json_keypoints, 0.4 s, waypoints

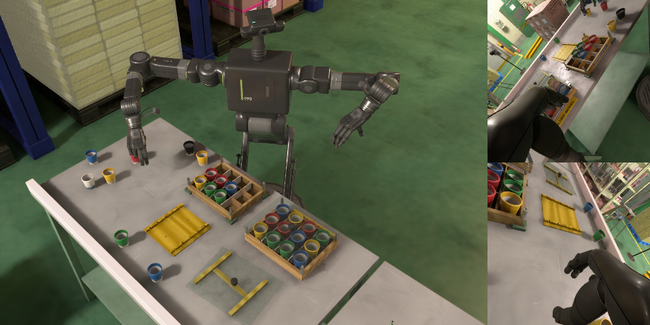R 399 -440 959, 0 0 -100, 92 38 0, 57, tips 15 10 124, 24 83 125, 6 83 125, -10 40 66, -21 39 59. L 351 399 1118, 0 1 -100, -50 87 0, 96, tips 15 12 123, 21 -106 124, 4 -106 125, -13 -107 122, -28 -104 102. Base. Camera 1808 300 2265, -73 -16 -66, -18 98 -4
{"right": {"points": [398.1, -440.3, 1079.0, 362.9, -455.0, 958.8, 434.4, -425.4, 959.2], "thumb": [15.1, 10.5, 124.2], "index": [23.7, 82.6, 125.3], "middle": [6.3, 83.1, 125.2], "ring": [-9.9, 39.9, 65.8], "little": [-21.4, 39.2, 59.2]}, "left": {"points": [351.0, 397.9, 1238.2, 322.4, 448.9, 1118.4, 380.2, 348.3, 1118.0], "thumb": [15.1, 12.0, 123.1], "index": [21.1, -105.7, 124.2], "middle": [4.0, -106.2, 125.3], "ring": [-12.6, -106.9, 121.5], "little": [-28.1, -104.4, 102.2]}, "base": [0.0, 0.0, 0.000]}

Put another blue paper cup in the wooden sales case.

{"right": {"points": [369.1, -597.5, 1072.3, 334.2, -613.9, 952.2, 405.2, -581.9, 952.4], "thumb": [15.2, 10.6, 124.3], "index": [23.7, 82.8, 125.3], "middle": [6.3, 83.2, 125.1], "ring": [-9.9, 39.9, 65.5], "little": [-21.6, 39.0, 59.3]}, "left": {"points": [351.0, 397.5, 1238.4, 322.3, 448.5, 1118.6, 380.1, 347.9, 1118.2]}}
